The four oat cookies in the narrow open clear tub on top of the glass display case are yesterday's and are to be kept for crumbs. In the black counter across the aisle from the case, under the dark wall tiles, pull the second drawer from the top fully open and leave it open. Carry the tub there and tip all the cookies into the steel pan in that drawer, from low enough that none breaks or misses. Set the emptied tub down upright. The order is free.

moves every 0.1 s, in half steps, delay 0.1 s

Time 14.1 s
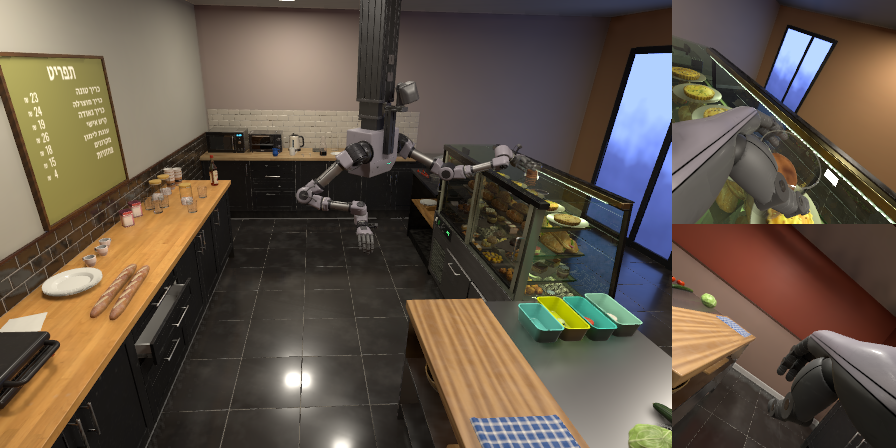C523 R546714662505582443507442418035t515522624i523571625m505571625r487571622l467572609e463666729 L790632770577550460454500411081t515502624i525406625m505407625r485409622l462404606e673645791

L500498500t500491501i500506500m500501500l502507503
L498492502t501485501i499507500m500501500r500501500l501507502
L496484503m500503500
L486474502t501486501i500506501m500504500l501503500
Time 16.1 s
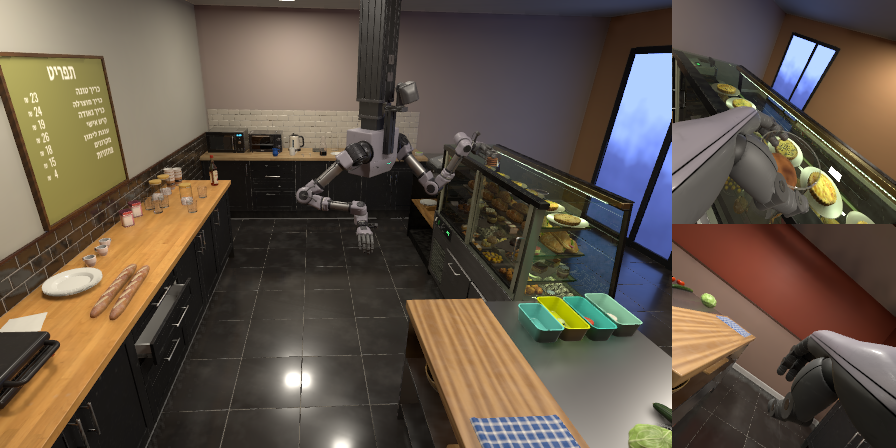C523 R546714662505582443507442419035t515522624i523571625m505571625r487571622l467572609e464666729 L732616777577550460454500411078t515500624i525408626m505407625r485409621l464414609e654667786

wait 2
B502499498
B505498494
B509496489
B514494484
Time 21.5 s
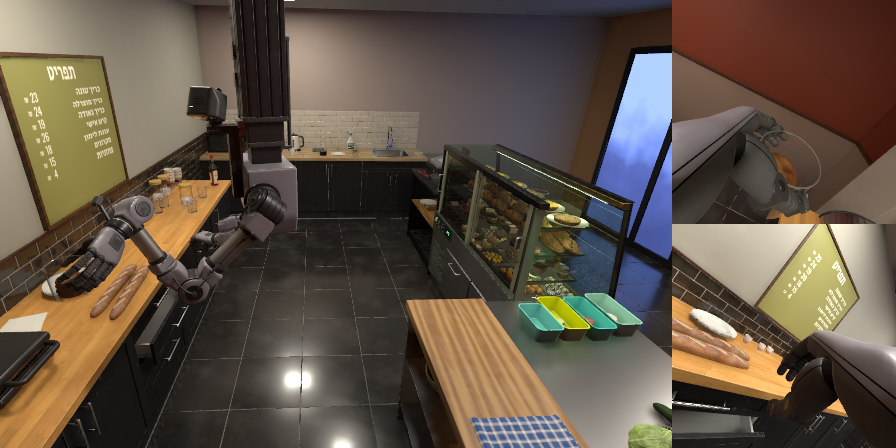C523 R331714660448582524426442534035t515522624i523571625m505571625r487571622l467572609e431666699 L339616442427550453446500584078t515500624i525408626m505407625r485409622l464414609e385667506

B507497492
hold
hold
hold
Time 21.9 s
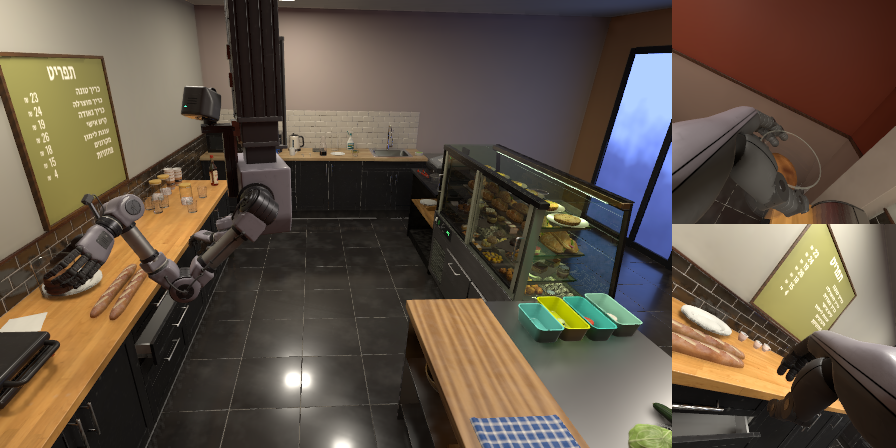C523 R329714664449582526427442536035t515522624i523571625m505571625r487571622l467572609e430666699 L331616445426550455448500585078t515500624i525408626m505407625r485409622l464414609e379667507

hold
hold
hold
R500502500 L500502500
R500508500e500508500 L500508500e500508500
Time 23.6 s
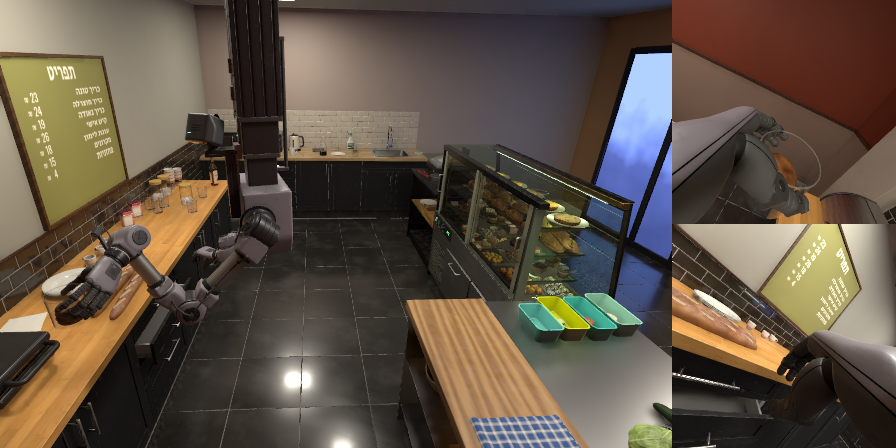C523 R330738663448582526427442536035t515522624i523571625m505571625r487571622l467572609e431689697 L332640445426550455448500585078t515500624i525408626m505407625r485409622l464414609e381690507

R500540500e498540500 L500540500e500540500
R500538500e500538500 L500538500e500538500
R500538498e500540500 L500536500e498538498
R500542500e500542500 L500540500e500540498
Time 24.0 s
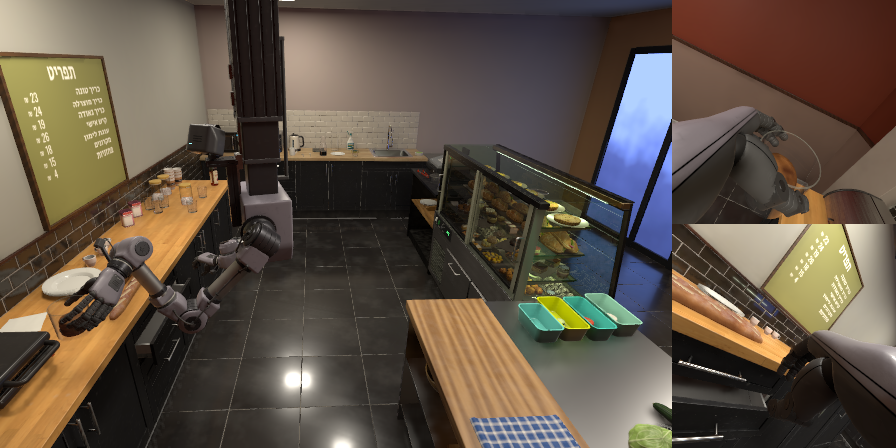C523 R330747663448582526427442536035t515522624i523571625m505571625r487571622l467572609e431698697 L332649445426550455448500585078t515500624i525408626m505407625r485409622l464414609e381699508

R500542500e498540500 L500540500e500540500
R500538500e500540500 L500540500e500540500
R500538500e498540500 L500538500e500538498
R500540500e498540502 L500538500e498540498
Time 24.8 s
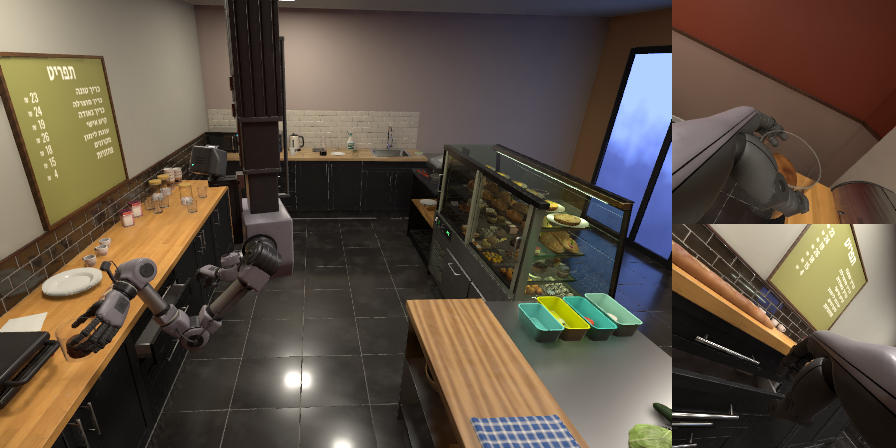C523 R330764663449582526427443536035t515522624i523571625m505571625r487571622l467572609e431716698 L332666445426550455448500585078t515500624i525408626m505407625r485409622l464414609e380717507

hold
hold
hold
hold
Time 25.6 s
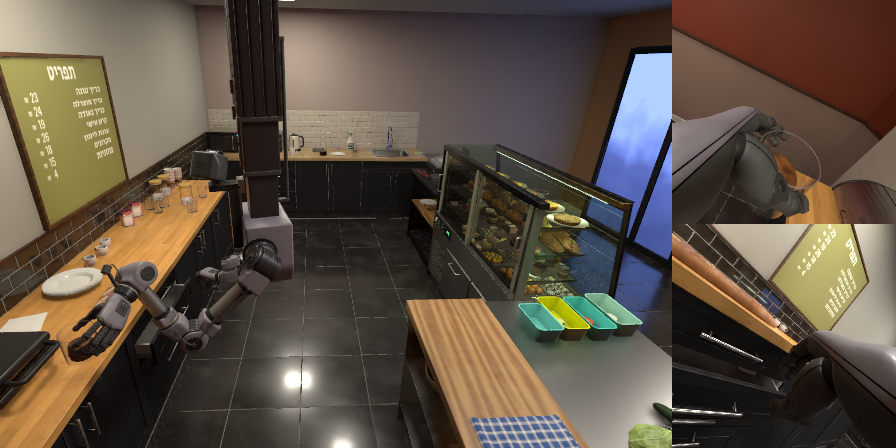C523 R329768663447581525427441534035t515522624i523571625m505571625r487571622l467572609e430718699 L332668445426550455448500585078t515500624i525408626m505407625r485409622l464414609e379719507

R484550493502482514500
R480564491503476516500
R478570490503474518500
R476576490504472520500
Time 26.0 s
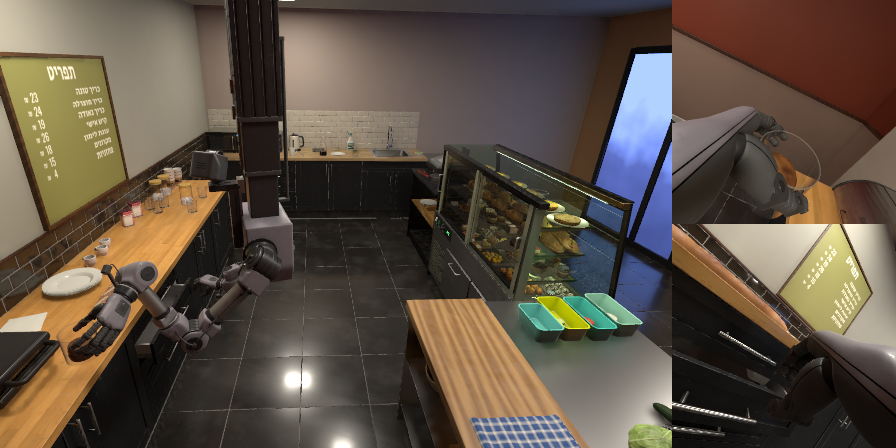C523 R325779662436574518429433522035t515522624i523571625m505571625r487571622l467572609e436723691 L332668445426550455448500585078t515500624i525408625m505407625r485409621l464414609e379719507

R476574490504472520500
R478568492503474518500
R480562491503476516500
R476562490502480514500
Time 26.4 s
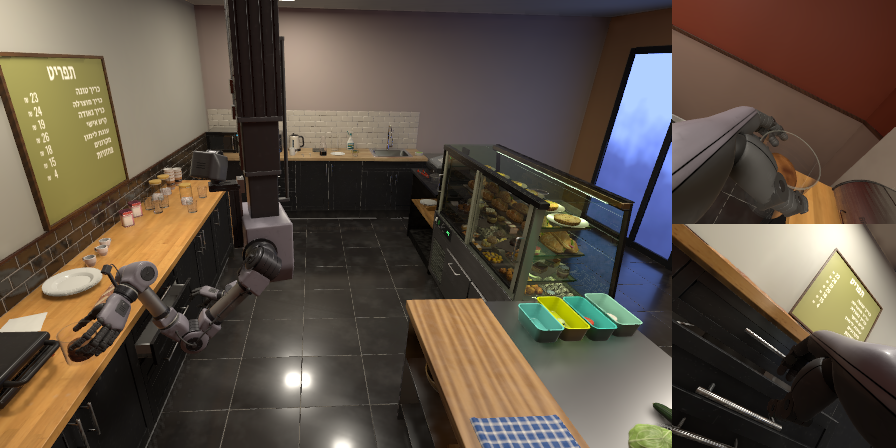C523 R319794660424564506436423507035t515522624i523571625m505571625r487571622l467572609e437733675 L332668445426550455448500585078t515500624i525408625m505407625r485409621l464414609e379719507

R468560490502482512500
R457552489502486510500 Lt502487501i500506501r499502500
R454544492501492506500
R454538494
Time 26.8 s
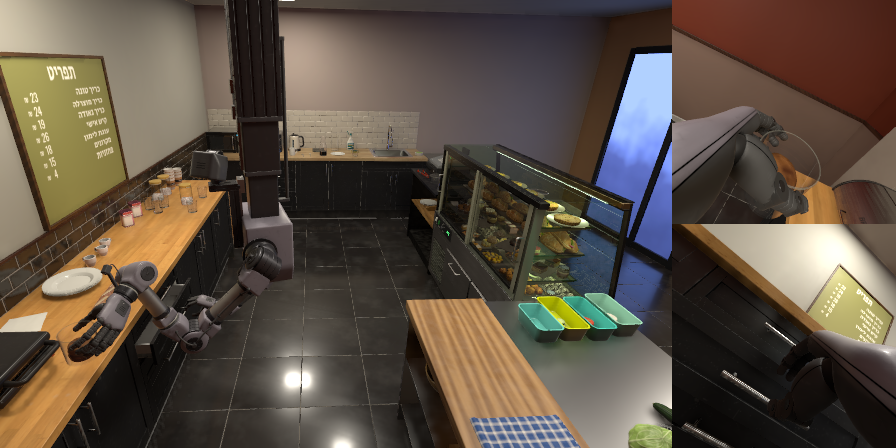C523 R311806657418558497442418498035t515522624i523571625m505571625r487571622l467572609e425742663 L332668445426550455448500585078t515500624i525408625m505407625r485409621l464414609e379719507

R459532497500500500500
R465526500500500500500
R474520501
R482514499
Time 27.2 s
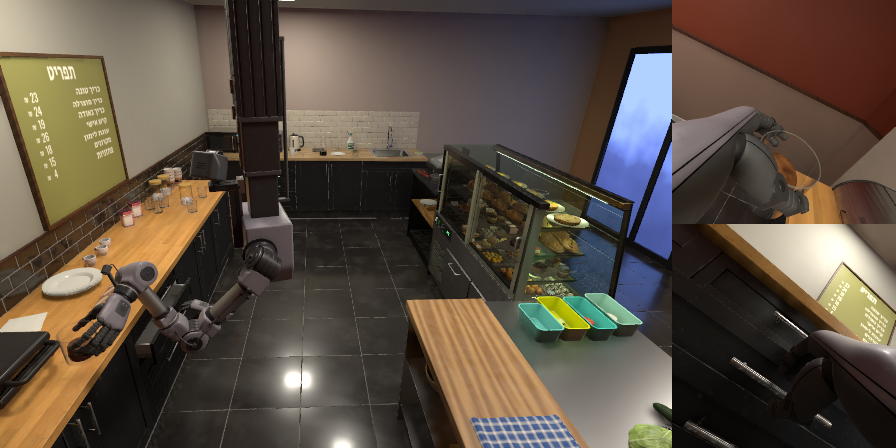C523 R303813657418557496443418497035t515522624i523571625m505571625r487571622l467572609e411746657 L332668445426550455448500585078t515500624i525408625m505407625r485409621l464414609e379719507

R489508498
R494504499
hold
hold
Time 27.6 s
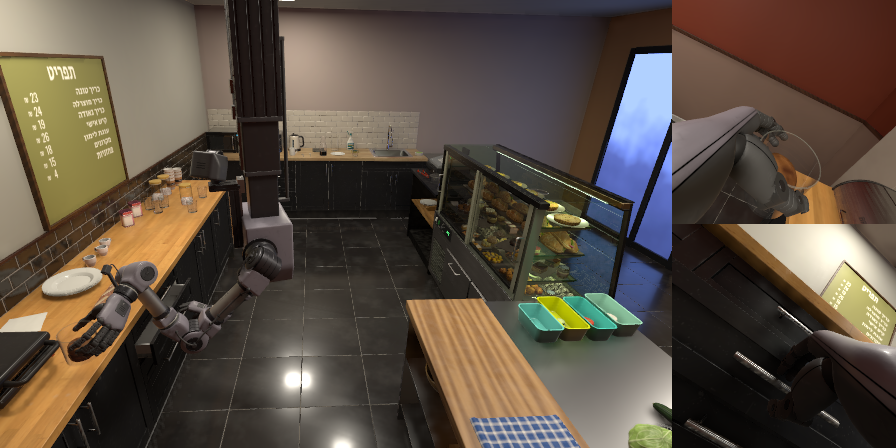C523 R301815656418557496443418497035t515522624i523571625m505571625r487571622l467572609e406747655 L332668445426550455448500585078t515500624i525408625m505407625r485409621l464414609e379719507

hold
R500502502t500504500i500496500m500497500r500496500l501497500
R498502502t500505500i499495500m500496500r500495500l501495500
R496502503t500505500i499494500r500495500l501495500
Rt500505500i499494500m500496500r500495500l501495500
R498500500t500504500i499494500m500496501r500495500l501495500
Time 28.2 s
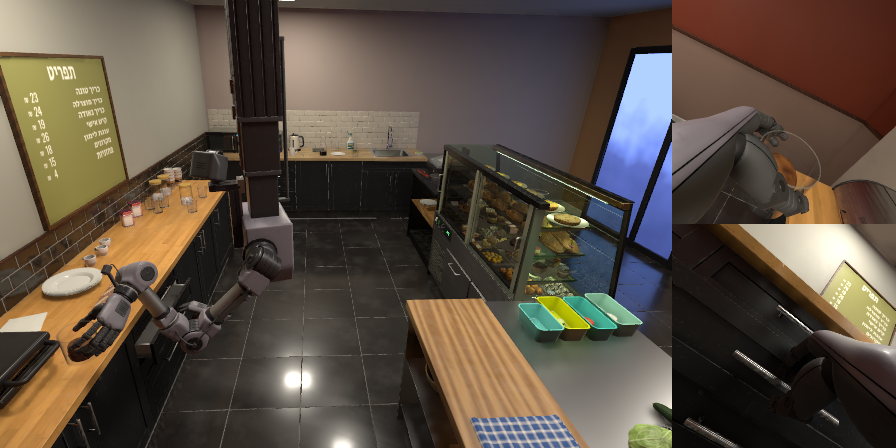C523 R300815657418557496443418497026t515526624i522567626m505568625r487567622l468568609e405747655 L332668445426550455448500585078t515500624i525408625m505407625r485409621l464414609e379719507

Rt500504500i499494500m500496501r500495500l501495500
Rt500504500i499494500m500495500r500494500l501495500
R500500500t500504500i499494500m500494500r500494500l501495500
Rt500504500i499494500m500494500r501494500l501495500
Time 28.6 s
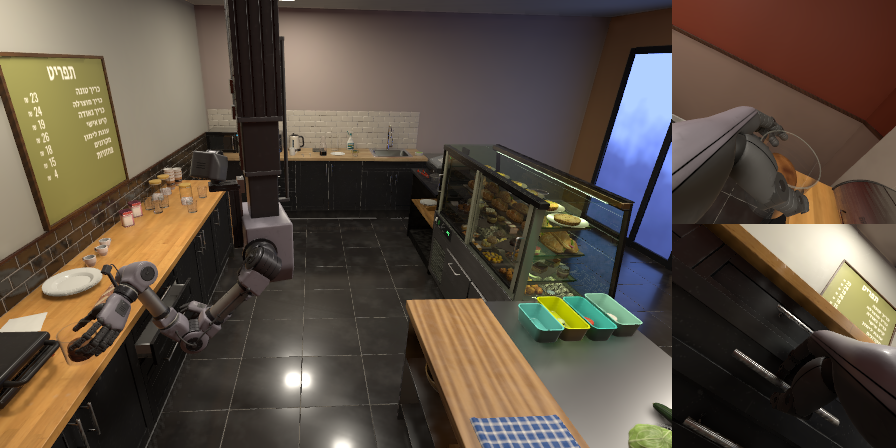C523 R300815657418557496443418497015t515531624i522559626m505563626r488561622l469561609e405747655 L332668445426550455448500585078t515500624i525408625m505407625r485409621l464414609e379719507

R502500500t500505500i499493500m500494500r501494500l501495500
R506500501t500505500m500494499r500499499l501495500
R512502500t500505500i500498499m500494500r500500499l501495500
R529502501t500507498i499491497m500498499r500497499l501496500
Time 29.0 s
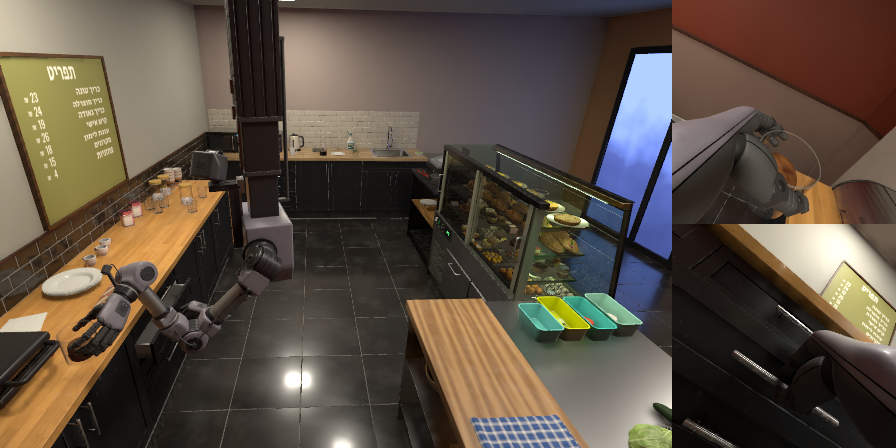C523 R300815657418557496443418497004t515536625i521555627m505556626r488556623l470555609e406747655 L332668445426550455448500585078t515500624i525408625m505407625r485409621l464414609e379719507

R549504503t502522491i499483493m500495497r500496498l501495500
R574506505t505535482i498475489m500491494r500494498
R592506506t506539478i498474488m500490495r500494498
R601504506m500491495r500495498l500496499
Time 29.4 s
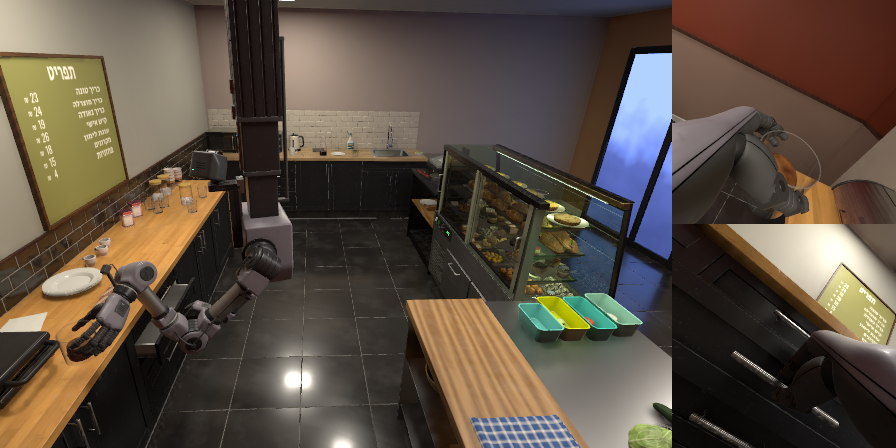C523 R308814657418557496443418497001t515537625i521553626m505553625r489555621l471550610e413746657 L331668445426550455448500585078t515500624i525408625m505407625r485409621l464414609e379719507

R603504508
R603504508r500495498
R603502508l500496499
R603502508
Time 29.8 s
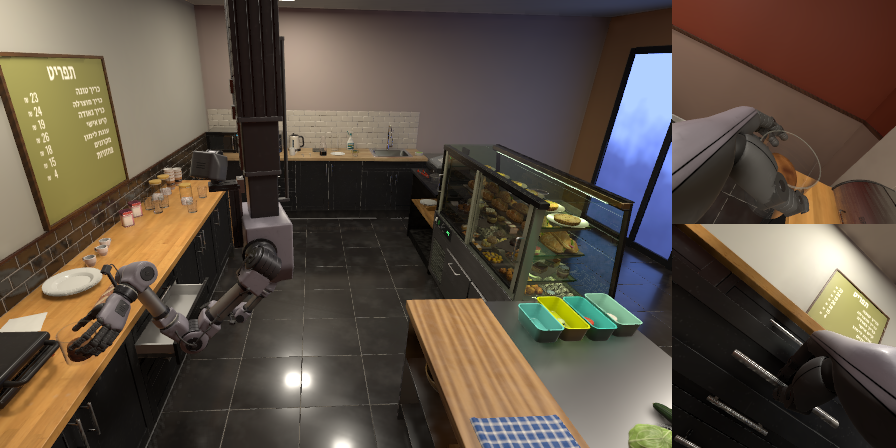C523 R329815658418557497443418497000t515538624i521553626m505553625r489555621l471550610e429742659 L332668445426550455448500585078t515500624i525408625m505407625r485409621l464414609e380719507

R603504508
R603504508
R603502508
R603502508l500496498
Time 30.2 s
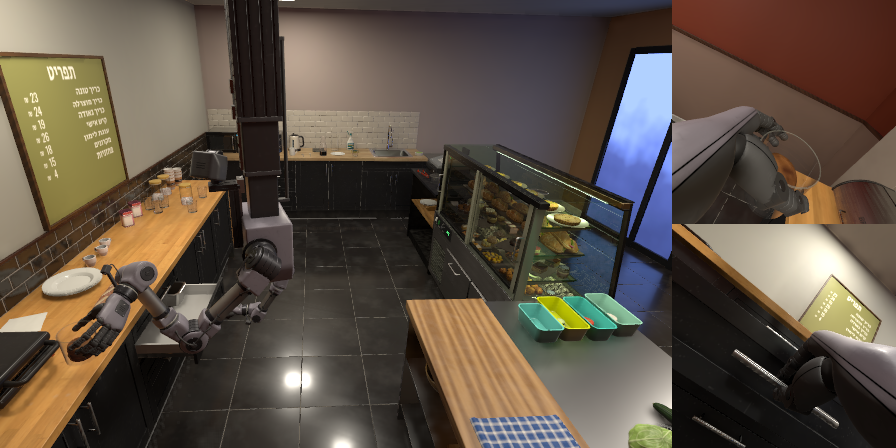C523 R350815659418557497443418496000t515538624i521553626m505553625r489555621l471550610e441738659 L332668445426550455448500585078t515500624i525408625m505407625r485409621l464414609e380719507

R603504508m500492496l499496498
R597502507l499496499
R591502508l499496499
R576502507l499496499
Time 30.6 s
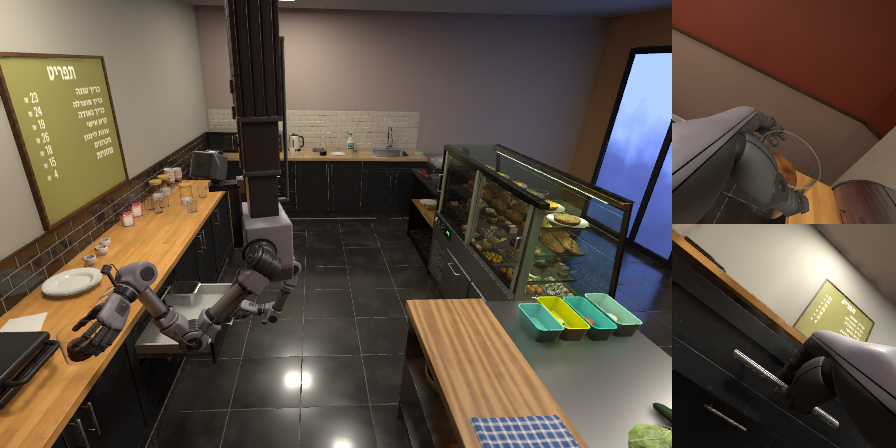C523 R370815660418557497443418496000t515538624i521553626m505553625r489555621l471550610e450733657 L332668445426550455448500585078t515500624i525408625m505407625r485409621l464414609e379719507

R564502505l499496499
R550502505l499496499
R541502505l499496499
R535504504l499496498
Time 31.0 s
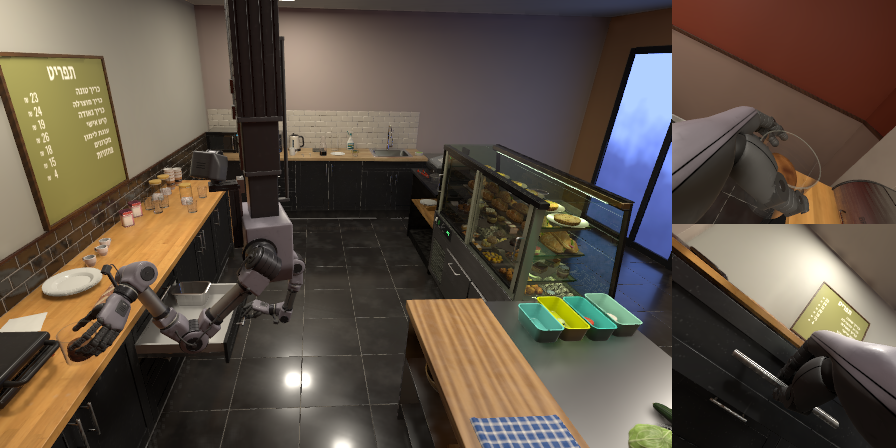C523 R384815661418557497443418496000t515538624i521553626m505553625r489555621l471550610e453731656 L332668445426550455448500585078t515500624i525408625m505407625r485409621l464414609e380719507

R531502505i498475487l499496498
R525502504l499496498
R523502504l499496499
Ri498475488l499497499
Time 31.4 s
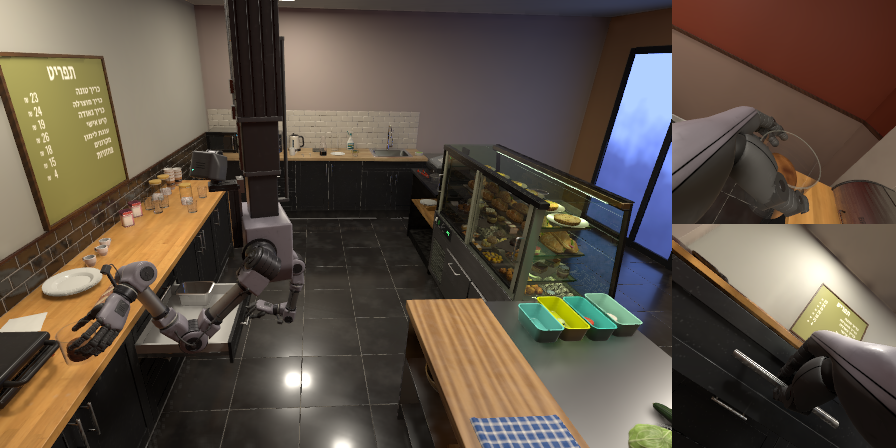C523 R388815661418557497443418496000t515538624i521553626m505553625r489555622l471550609e454731655 L331668445426550455448500585078t515500624i525408625m505407625r485409621l464414609e379719507

Rl499496499
Ri498474487l499496499
Rt507536480l499496499
Rt505528487i498480491m500493496r500496499l499497499 L504504501
R521502502t501510497i499493498m500498499r500499500l500499500 L506514501500502500500
R519502503t499500500i500501500m500501500r500501500l500501500 L509528503500506500500
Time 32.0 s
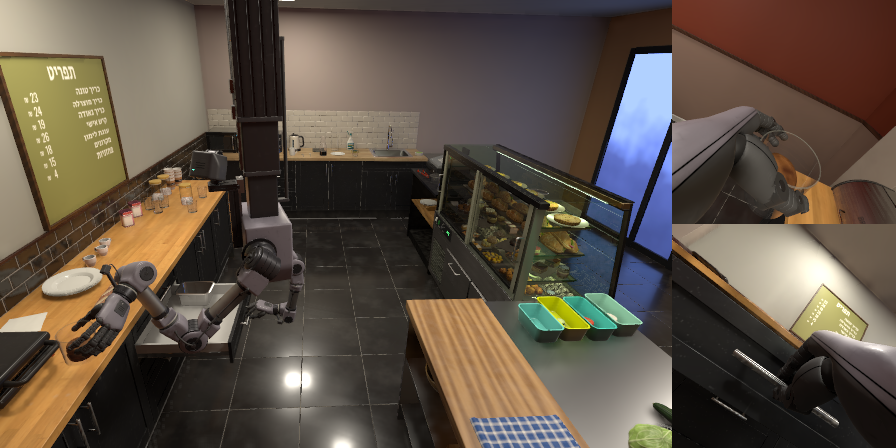C523 R388815661418557497444418496001t515538624i521554627m505554625r488556622l471551610e454731655 L331668445426550455448500585078t515500624i525408625m505407625r485409621l464414609e380719507

R515502503t500499500 L509548504500510500500
Ri500499499m500500499r500500499l500502500 L509568504500516498500
R509502503t500499499i500502500r500500499 L511584506500520498500
Rt500498499i500503500m500501499r500502499l499503500 L514594508500522500500
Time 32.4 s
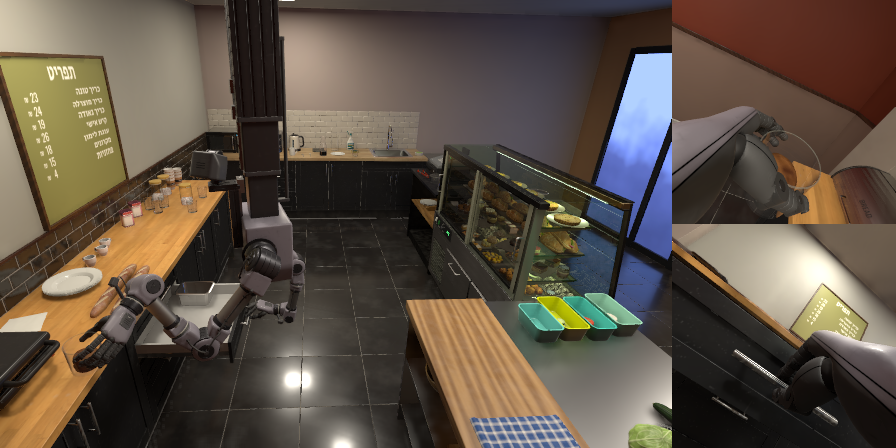C523 R389815661418557496443418497006t515536624i521557627m505557626r488559622l471553610e454731655 L332681446422550462457500590078t515500624i525408625m505407625r485409621l464414609e389728507

R507500503t500494500i501506498m500505499r499505499l498508499 L514604508500522500500
R504500501t500491500i501511497m500510499r499506499l497513500 L512600508500522500500
R504498501t500489501i502516495m500513499r499511500l497513500 L510600508500522500500
R508494499t500490501i501513499m500511500r499510500 L509600506500522500500
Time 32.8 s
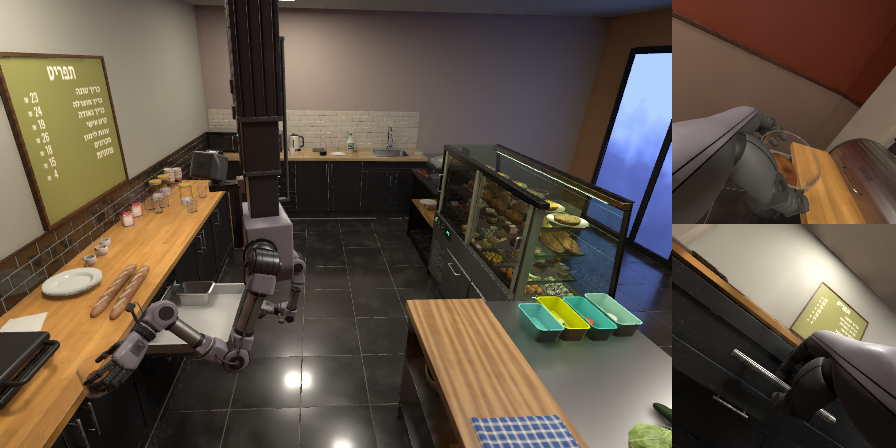C523 R390815662418557496443418497020t515529624i522564625m505565625r488564621l469563610e454730655 L334703448417550476472500596078t515500624i525408625m505407625r485409621l464414609e413740506

R514488501t500494501i500505501m500505501r499506500l498507500 L509598506502522500500
R521480504t500498500i500499501 L509598506502524500500
R526470512m500499500 L509602506500524500500
R528462517 L509600506500522500500
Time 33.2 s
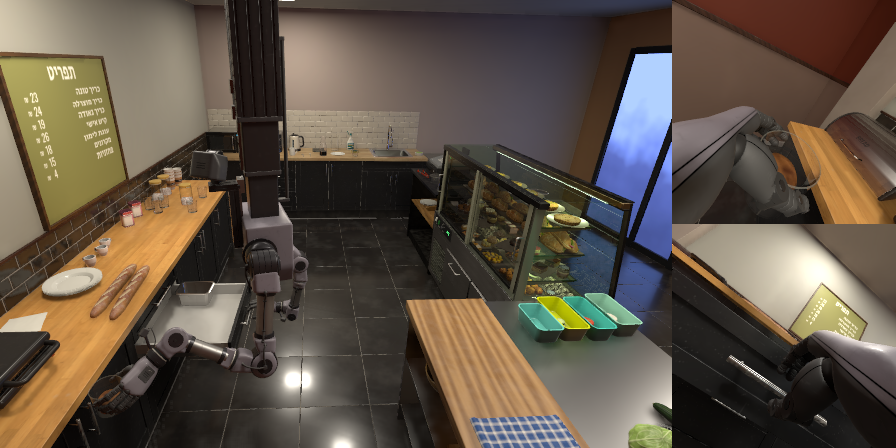C523 R393811662418558496442418497035t515522625i523573625m505572626r487572621l467572610e457727656 L336725450414550491490500599078t515500624i525408625m505407625r485409621l464414609e438744504

R522456522 L507592507500520500500
R514458524 L505574505500518500500
R507468519 L504552501500512500500i500506501r499502501
R504480511 L502532500500508500500
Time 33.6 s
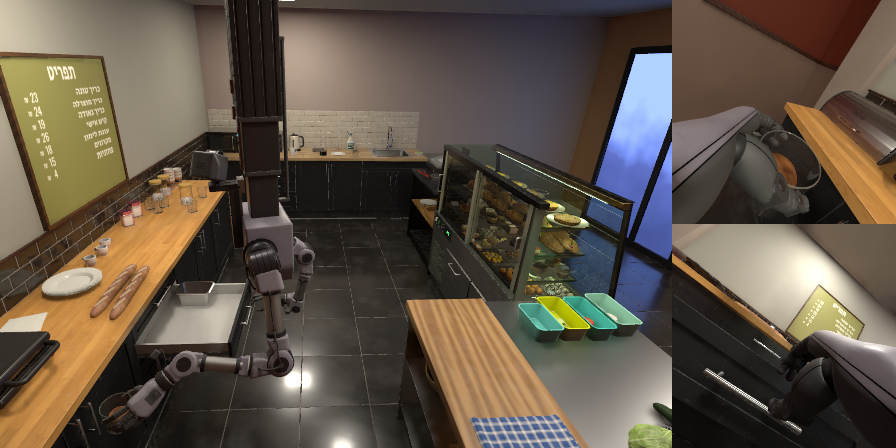C523 R398802667418558496442418497034t515522624i523572625m505571625r487572621l467572610e465719661 L338744452414550504504500600078t515500624i525408625m505407625r485409621l464414609e453742504

R501490506 L500514500
L500502500i500507500r499501500
hold
hold
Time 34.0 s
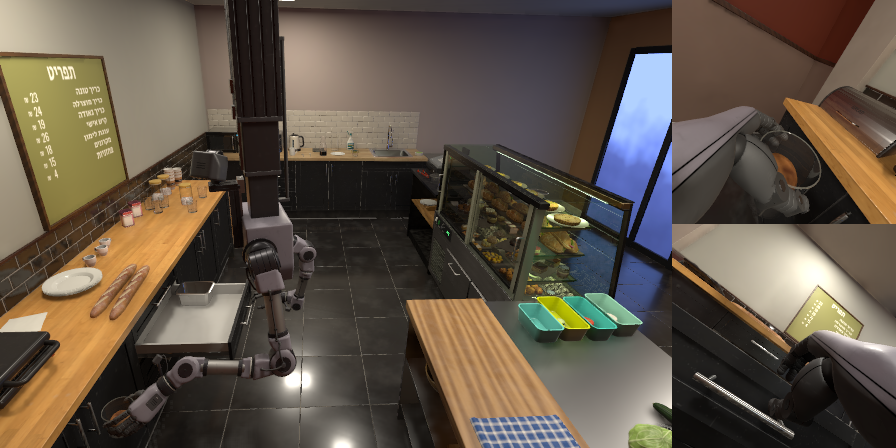C523 R398800668418558496443418497034t515522624i523572625m505571625r487572621l467572610e467716662 L338747452414550506506500600078t515500624i525408625m505407625r485409622l464414609e455742504

hold
B499498500
B498493499
B496488499
B495483499
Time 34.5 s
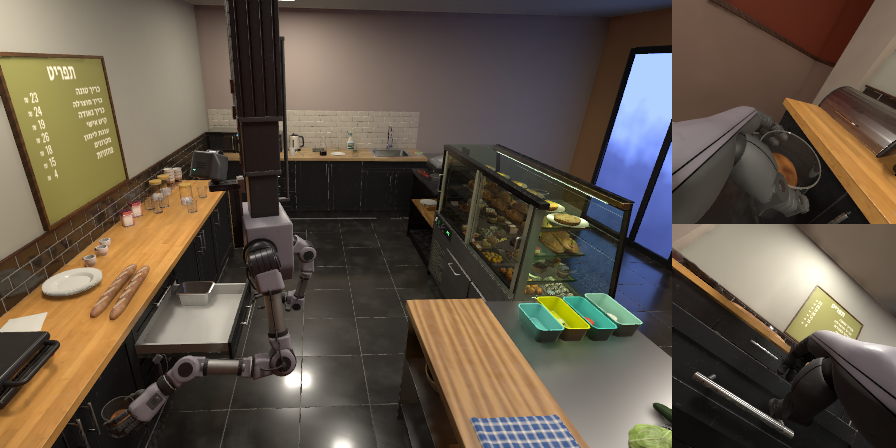C523 R398801669418557496443418497034t515522624i523572625m505571625r487572621l467572610e467716664 L338746453414550506506500600078t515500624i525408625m505407625r485409622l464414609e455742505

B493478498
B492473497
B491469497
B490465497
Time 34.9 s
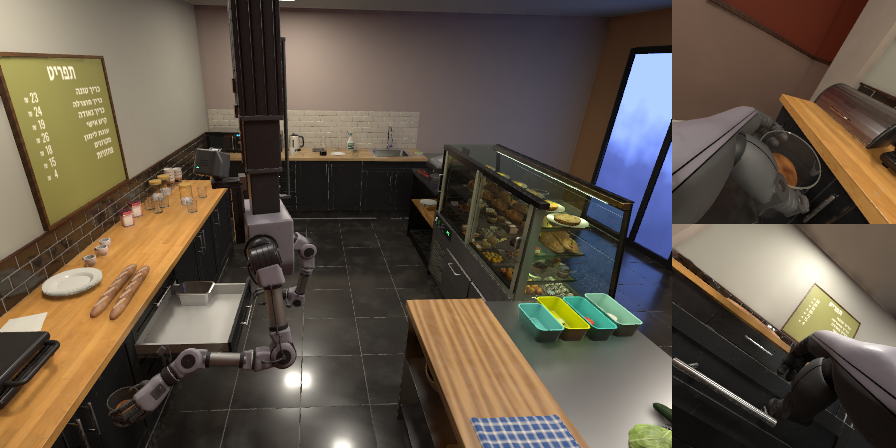C523 R399800679418557497443418498034t515522624i523572625m505571625r487572621l467572610e467716673 L337746464414550506507500600078t515500624i525408625m505407625r485409622l464414609e454742514

B488461497
B487457497
B486453496
B485449495
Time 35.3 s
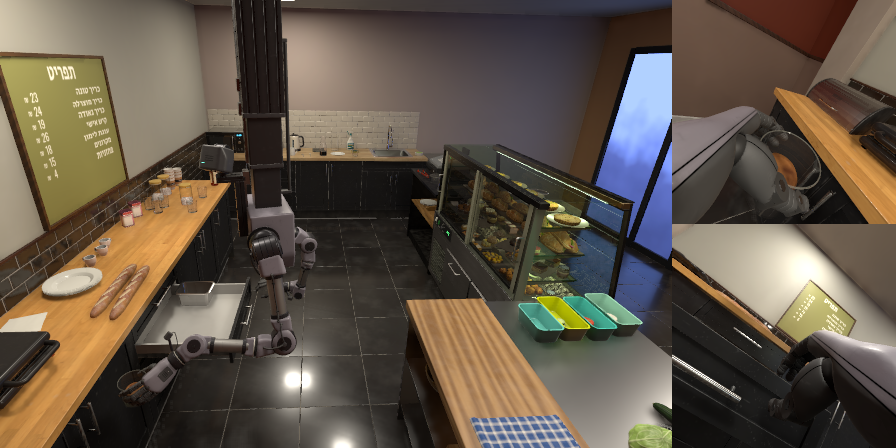C523 R399800697418557498443418498034t515522624i523572625m505571625r487572621l467572610e467716690 L335746482414550507508500600078t515500624i525408625m505407625r485409622l464414609e453742532

B484446495
B483444495
R502500498 B481440495
B481437495
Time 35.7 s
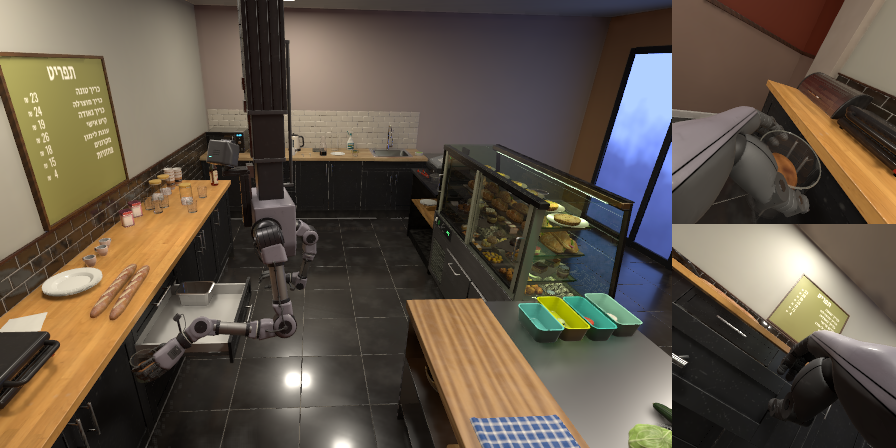C523 R400800722418557499443418499034t515522624i523572625m505571625r487572621l467572610e468716714 L333746508414550508509500600078t515500624i525408625m505407625r485409622l464414609e452742556

B481436494
B480434494
B479433494
B479430494
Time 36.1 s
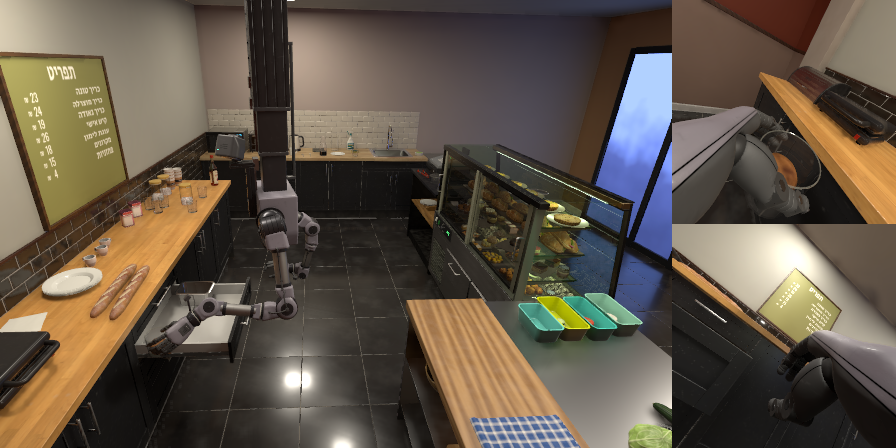C523 R401800752418557500443418500034t515522624i523572625m505571625r487572621l467572610e469716743 L331746540414550510511500599078t515500624i525408625m505407625r485409622l464414609e450742585

B479429494
B479431494
Li501506501r499501500 B479431494
B479430494
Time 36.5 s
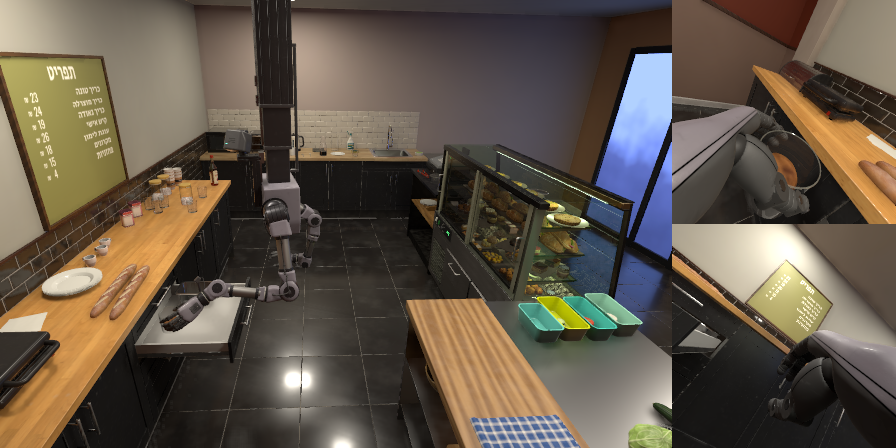C523 R404800786418557502443418501034t515522624i523572625m505571625r487572621l467572610e472716775 L329747574414550511513500599078t515500624i525408625m505407625r485409622l464414609e450742617

B479431494
Li501507501r499501500 B479432494
Li501507501r499501500 B479431494
Lt501487501i501507501r499501500 B480434494
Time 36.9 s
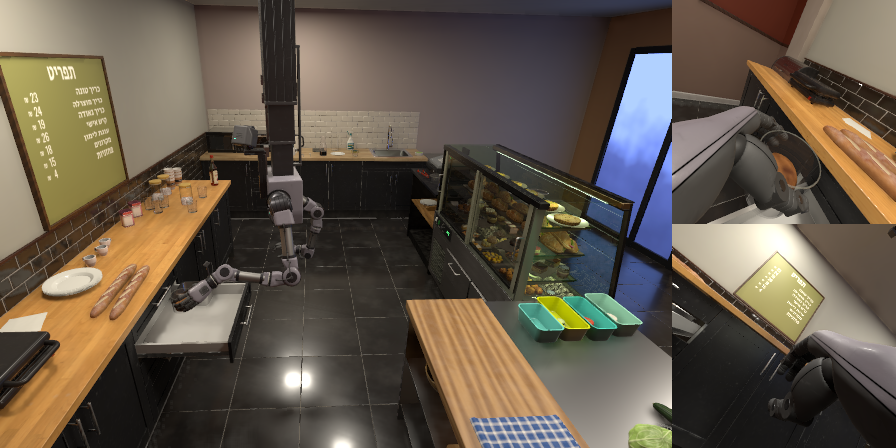C523 R407800818418557503443418502034t515522624i523572625m505571625r487572621l467572610e474716806 L328746608414550513515500599078t515500624i525408626m505407625r485409622l464414609e449742649

Li501507501r499501500 B481437494
Li501507501r499501500 B481437494
Li501507500r499501500 B482441495
Li501507500r499502500 B483444495
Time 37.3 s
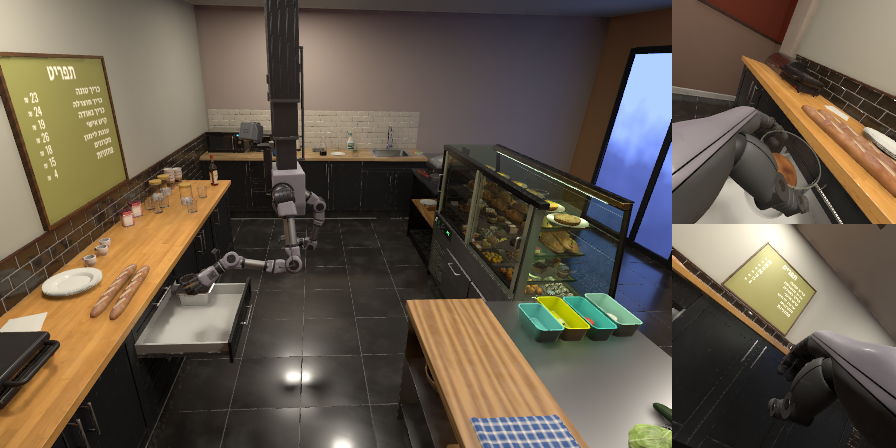C523 R410800849418557505443418503034t515522624i523572625m505571625r487572621l467572610e478716835 L328747640415550515517500599078t515500624i525408626m505407625r485409622l464414609e450742679

Li501507500r499502500 B484447495
Li501506501r499502500 B485450496
Li501506501r499502500 B486453496
Li501506501r499502500 B487457496
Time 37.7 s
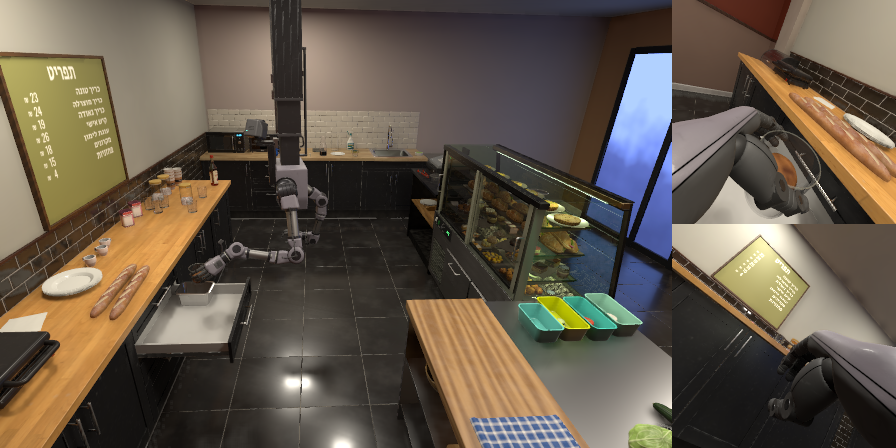C523 R413800873418557506443418504034t515522624i523572625m505571625r487572621l467572610e480716859 L328746666415550516518500598078t515500624i525408625m505407625r485409622l464414609e450742703

Li501507501r499502500 B489462496
Li501507501r499502500 B490466497
Li501507501r499502500 B491470498
Li501507501r499502500 B492474498
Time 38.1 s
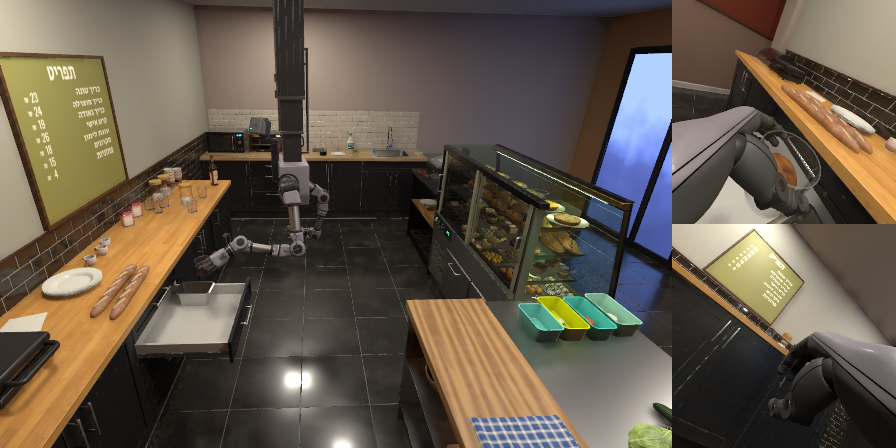C523 R416800892418557507443418505034t515522624i523572625m505571625r487572621l467572610e483716877 L328747686415550517519500598078t515500624i525408626m505407625r485409622l464414609e451742721

Li501507500r499502500 B494479498
Li501507500r499502500 B495485498
Li501506500r499502500 B497489499
Li501506501r499502500 B498494500
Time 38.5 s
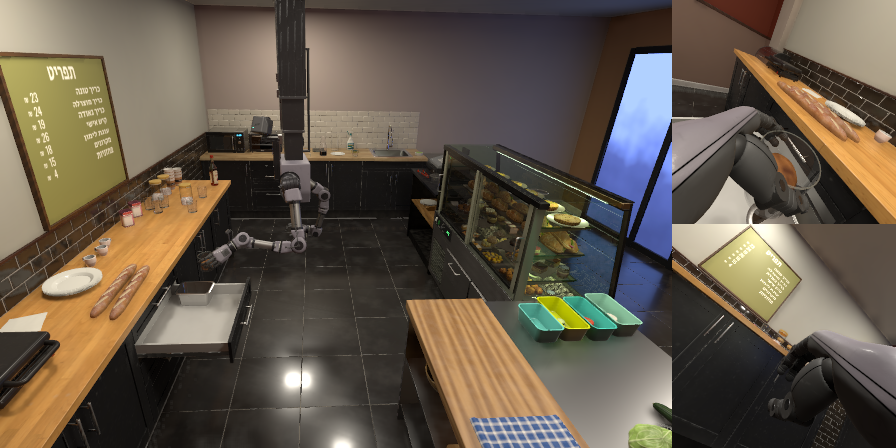C523 R417800902418557508443418505034t515522624i523572625m505571625r487572621l467572610e484716887 L328747697415550517520500598078t515500624i525408625m505407625r485409622l464414609e451742731

Li501506501r499502500
Li501506501r499502500
Li501507501r499502500
Li501507501r499502500
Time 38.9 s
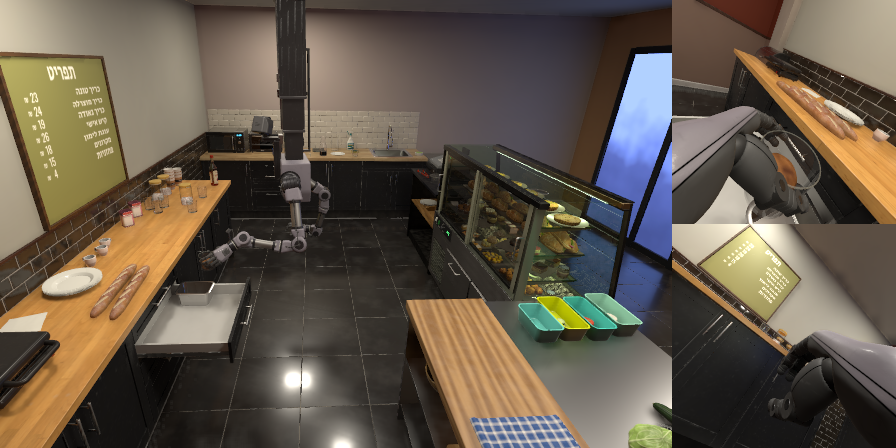C523 R418800903418557507443418505034t515522624i523572625m505571625r487572621l467572610e485716888 L329746698415550517520500598078t515500624i525408626m505407625r485409622l464414609e452742733

Li501507501r499502500
Li501507500r499502500
Li501507500r499502500
Li501506501r499502500
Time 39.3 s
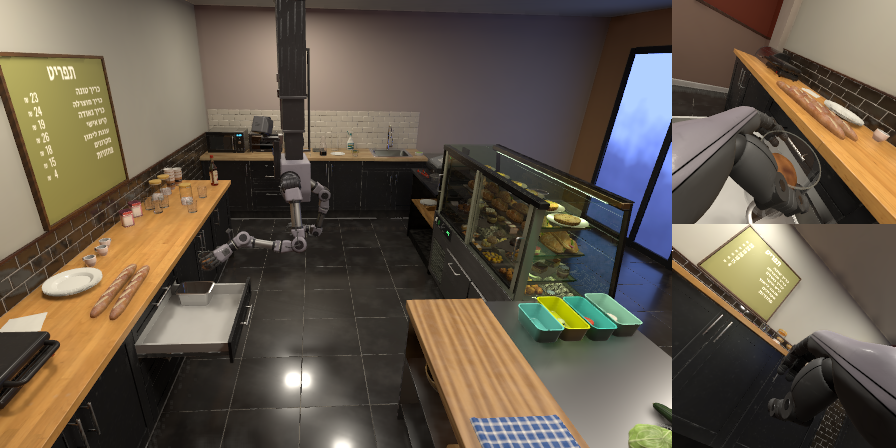C523 R418800904418557508443418505034t515522624i523572625m505571625r487572621l467572610e485716888 L329747698415550517520500598078t515500624i525408626m505407625r485409622l464414609e452742733

Li501506501r499502500
Li501506501r499502500
L500500500500500498500i501507501r499502500
L498502500499500494500i501507501r499502500
